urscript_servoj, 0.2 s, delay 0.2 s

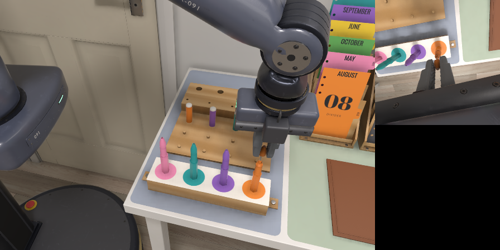R joints 11 56 60 8 66 -102, 626 -79 152, 1 13 -99, 100 -5 0, 12. Torso joints 545. Base. Camera 535 -436 537, -8 72 -69, 100 10 -2
servoj([0.1908, 0.9688, 1.0435, 0.1435, 1.1519, -1.7752])
rq_move(227)
set_torso([0.545])
set_base([0.000, 0.000, 0.0000])

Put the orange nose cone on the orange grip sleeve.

servoj([0.1903, 0.9823, 1.0528, 0.1447, 1.1290, -1.7773])
rq_move(234)
